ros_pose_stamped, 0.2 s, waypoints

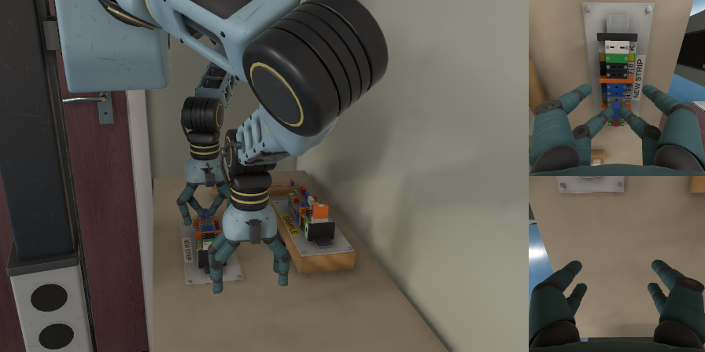R 206 -232 97, 0 0 -100, 99 -15 0, 92, tips 19 -54 131, 19 54 131, -19 54 131, -19 -53 131. L 201 27 84, 1 0 -100, -99 14 -1, 67, tips 18 41 131, 19 -41 131, -19 -10 132, -19 10 132. Base. Camera -5 -832 542, 34 86 -39, 94 -35 3
right_pose: {position: {x: 0.2064, y: -0.2315, z: 0.0967}, orientation: {x: -0.757, y: -0.653, z: -0.002, w: 0.000}}
right_gripper: {position: 0.0922}
right_thumb: {thumb_x: 0.0185, thumb_y: -0.0542, thumb_z: 0.1310}
right_index: {index_x: 0.0186, index_y: 0.0542, index_z: 0.1310}
right_middle: {middle_x: -0.0186, middle_y: 0.0539, middle_z: 0.1313}
right_ring: {ring_x: -0.0186, ring_y: -0.0531, ring_z: 0.1315}
left_pose: {position: {x: 0.2006, y: 0.0272, z: 0.0844}, orientation: {x: -0.655, y: 0.756, z: -0.003, w: 0.004}}
left_gripper: {position: 0.0666}
left_thumb: {thumb_x: 0.0183, thumb_y: 0.0415, thumb_z: 0.1312}
left_index: {index_x: 0.0186, index_y: -0.0413, index_z: 0.1310}
left_middle: {middle_x: -0.0186, middle_y: -0.0104, middle_z: 0.1323}
left_ring: {ring_x: -0.0186, ring_y: 0.0100, ring_z: 0.1321}
base: {forward: 0.0000, left: 0.0000, turn_left: 0.000}

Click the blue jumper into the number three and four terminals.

right_pose: {position: {x: 0.2064, y: -0.2313, z: 0.0967}, orientation: {x: -0.757, y: -0.653, z: -0.002, w: 0.000}}
right_gripper: {position: 0.0919}
right_thumb: {thumb_x: 0.0185, thumb_y: -0.0544, thumb_z: 0.1309}
right_index: {index_x: 0.0186, index_y: 0.0539, index_z: 0.1311}
right_ring: {ring_x: -0.0186, ring_y: -0.0530, ring_z: 0.1314}
left_pose: {position: {x: 0.2013, y: 0.0284, z: 0.0800}, orientation: {x: -0.652, y: 0.758, z: -0.003, w: 0.004}}
left_gripper: {position: 0.0669}
left_thumb: {thumb_x: 0.0183, thumb_y: 0.0417, thumb_z: 0.1312}
left_index: {index_x: 0.0186, index_y: -0.0414, index_z: 0.1307}
left_middle: {middle_x: -0.0186, middle_y: 0.0022, middle_z: 0.1273}
left_ring: {ring_x: -0.0186, ring_y: -0.0016, ring_z: 0.1270}
base: {forward: 0.0001, left: 0.0000, turn_left: 0.000}
